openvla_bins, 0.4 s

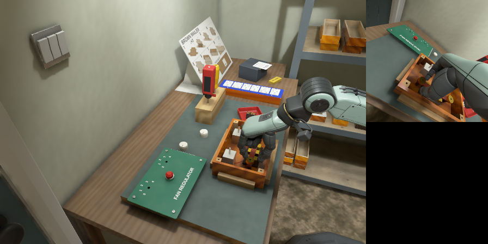R 220 104 781, 5 80 60, -91 -21 35, 12, tips 20 35 149, 20 80 150, 8 53 90, -13 48 80. Base. Camera 649, -6 -80 -60

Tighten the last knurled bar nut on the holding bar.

130 126 131 128 128 128 23 128 128 128 128 128 128 128 128 128 128 128 128 128 128 128
